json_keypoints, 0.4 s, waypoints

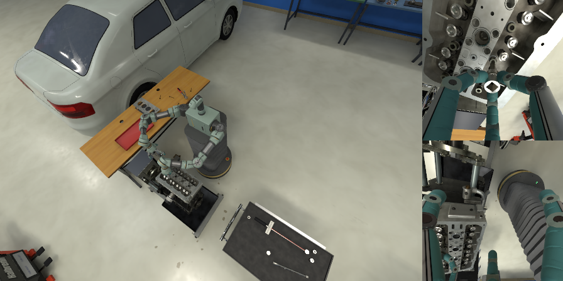R 507 -226 1032, -12 8 -99, -96 25 14, 142, tips 0 -82 146, 71 41 147, -71 41 147. L 613 -4 980, 16 0 -99, 54 84 9, 17, tips 0 16 146, 14 -8 146, -15 -9 146. Base. Camera 748 730 2515, -36 -34 -87, -57 82 -9
{"right": {"points": [521.6, -236.3, 1150.4, 584.5, -246.7, 1020.4, 429.3, -205.8, 1043.2], "thumb": [0.0, -82.0, 146.4], "index": [71.1, 40.9, 147.1], "middle": [-71.2, 41.2, 147.0]}, "left": {"points": [593.5, -4.1, 1098.5, 623.4, 12.0, 981.9, 603.3, -19.3, 978.4], "thumb": [0.0, 16.1, 145.8], "index": [14.1, -8.5, 146.0], "middle": [-14.9, -9.2, 145.5]}, "base": [0.0, 0.0, 0.000]}

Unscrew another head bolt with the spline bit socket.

{"right": {"points": [521.8, -236.4, 1150.3, 584.6, -247.0, 1020.3, 429.4, -206.1, 1043.0], "index": [70.3, 40.5, 147.1]}, "left": {"points": [593.2, -2.2, 1093.5, 617.2, 8.1, 975.9, 610.5, -12.6, 974.7], "thumb": [-1.0, 6.0, 140.8], "index": [-3.7, -5.3, 137.0], "middle": [6.2, 2.8, 132.4]}, "base": [-0.1, 0.0, 0.000]}
